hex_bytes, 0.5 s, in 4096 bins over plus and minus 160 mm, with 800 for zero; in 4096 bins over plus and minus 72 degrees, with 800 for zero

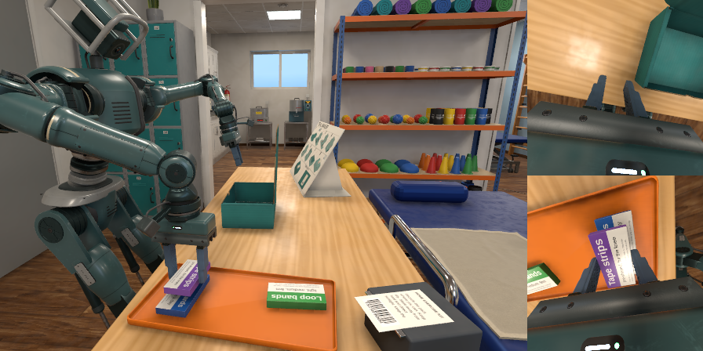R -149 331 530, 1 100 0, -98 1 20, 51. L -97 245 1175, 26 97 -2, -8 0 -100, 30. Base. Camera 386, 0 25 97, 100 1 0

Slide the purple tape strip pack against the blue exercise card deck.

80D8558BD7F98048005D0800800800800800800B9E800800800
